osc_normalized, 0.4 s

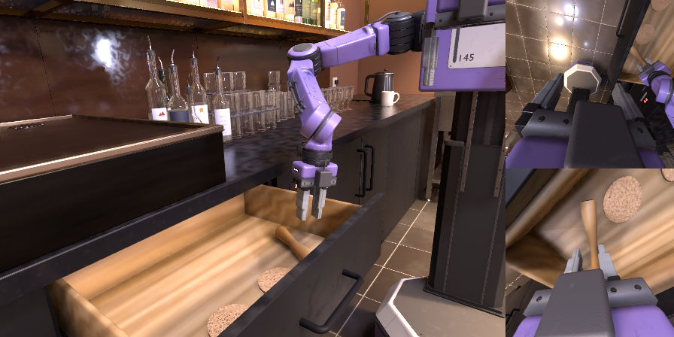R 527 -291 754, 10 -8 -99, 88 -45 13, 33. L 538 -11 1054, 0 0 -100, 0 -100 0, 94. Camera 1139 52 1071, -74 -61 -28, -63 78 -5

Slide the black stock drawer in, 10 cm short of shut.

[-0.058, 0.419, 0.328, -0.177, -0.229, 0.108, 0.67, 0.000, 0.000, 0.000, 0.000, 0.000, 0.000, -1.00]
